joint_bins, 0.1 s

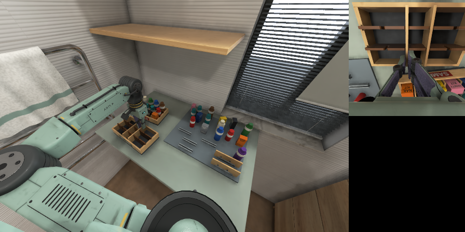R joints -93 99 85 106 -100 -92 7, 601 305 64, 1 0 -100, 36 93 0, 4. Torso joints 552. Base. Camera 235 22 546, 70 19 -69, 26 -96 0

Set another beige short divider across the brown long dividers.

128 128 128 128 128 128 128 30 128 128 128 128
